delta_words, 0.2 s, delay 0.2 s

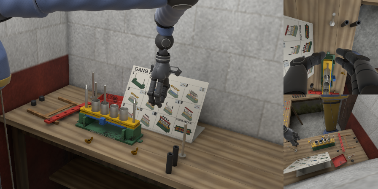R 113 622 1422, 0 100 -2, -48 -2 -88, 30, tips 0 -27 177, 15 26 178, -15 25 178. Base. Camera 860, 2 39 92, 100 -6 0

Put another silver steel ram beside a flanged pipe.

R right 90 down 22 near 55 tipaway 1 open 1t500500500i500500500m500499500 B500500500
